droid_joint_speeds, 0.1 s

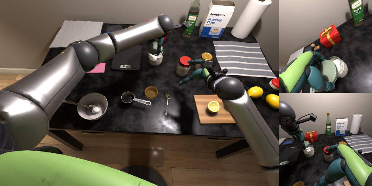R joints 31 26 -44 105 24 -53 72, 578 -6 184, 15 65 -74, 99 -11 10, 96, tips 15 -12 123, 23 106 124, 6 106 125, -10 40 66, -22 39 60. L joints 65 18 -69 58 29 -77 74, 731 179 140, -1 -1 -100, -83 -55 2, 73, tips 16 -5 125, 21 -92 126, 4 -93 125, -13 -88 122, -27 -89 109. Camera 114 26 687, 49 20 -85, 37 -93 0

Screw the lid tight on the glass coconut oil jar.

[-0.35, -0.41, 0.12, -0.38, -0.58, 0.54, 0.43, 0.00, 0.000, 0.000, 0.000, 0.000, 0.000, 0.000, 0.000, 0.000, 0.000, 0.000, 0.000, 0.000, 0.000, 0.000, 0.000, 0.25, -0.69, 0.06, -1.44, -0.04, 0.20, 0.14, 0.39, 0.000, 0.000, 0.000, 0.000, 0.000, 0.000, 0.000, 0.000, 0.000, 0.000, 0.000, 0.000, 0.000, 0.000, 0.000]
